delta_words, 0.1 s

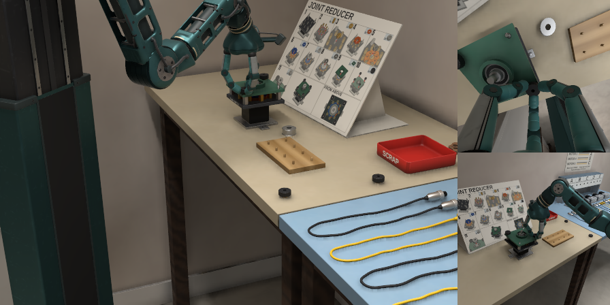R 25 513 1687, 0 100 0, -51 0 -86, 18, tips 0 -19 152, 15 8 151, -13 8 152. Base. Camera 1477, -1 38 93, 100 3 0

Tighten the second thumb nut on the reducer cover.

R right 2 up 1 tipaway 0 close 14t500506497i493495496m508495496 B500500500
